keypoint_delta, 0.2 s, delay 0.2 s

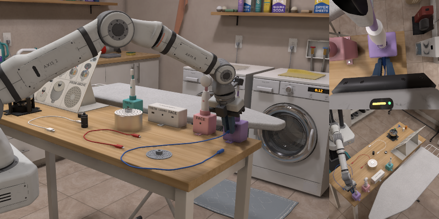R 232 384 1245, 21 94 27, 78 0 -62, 10. Base. Camera 434, 0 25 97, 100 -2 0

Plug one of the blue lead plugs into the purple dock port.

R501500501490501506510500490 B500500500
